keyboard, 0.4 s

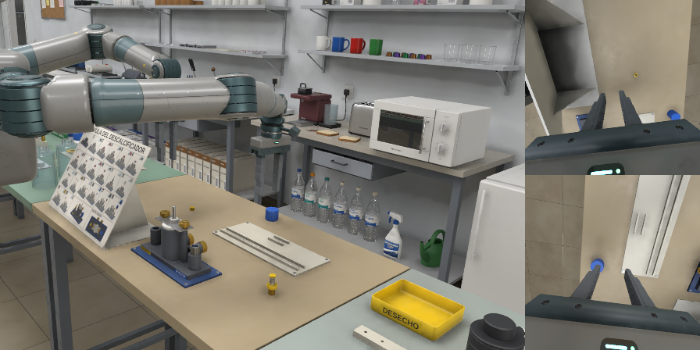R 38 471 1448, -1 100 -1, -73 -2 -68, 57. L -276 388 1468, 0 100 0, 74 0 67, 32. Base. Camera 590, 1 28 96, 100 -5 0

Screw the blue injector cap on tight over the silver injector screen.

R> d13 f33 w27 L> a1 w1
